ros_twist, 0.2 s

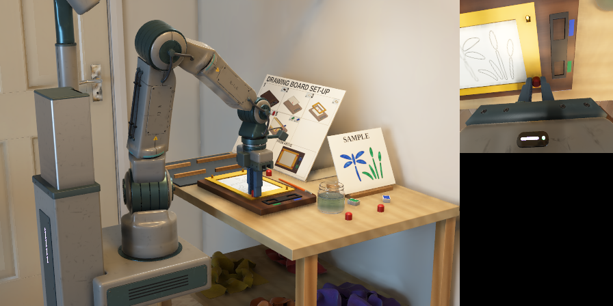R 358 -38 43, 1 0 -100, 1 -100 0, 17. Base. Camera -645 -1563 631, 50 83 -25, 85 -52 -1

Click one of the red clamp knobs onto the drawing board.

twist: {linear: {x: 0.000, y: 0.000, z: -0.005}, angular: {x: 0.00, y: 0.00, z: 0.00}}
gripper: {position: 0.000}
cmd_vel: {linear: {x: 0.000, y: 0.000}, angular: {z: 0.00}}
